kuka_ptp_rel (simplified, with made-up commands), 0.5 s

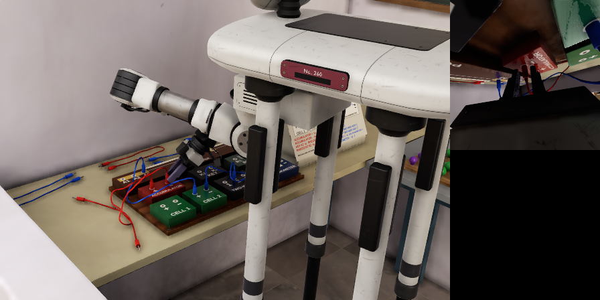R joints -20 103 119 128 110 101 17, 616 -88 868, 40 55 -73, -81 59 0, 23. Torso joints 672. Base. Camera -440 1020 1676, 55 -72 -42, -79 -61 3

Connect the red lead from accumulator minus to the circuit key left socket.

PTP_REL {A1 -1.62, A2 7.78, A3 -11.97, A4 5.95, A5 -11.82, A6 -0.03, A7 2.02}
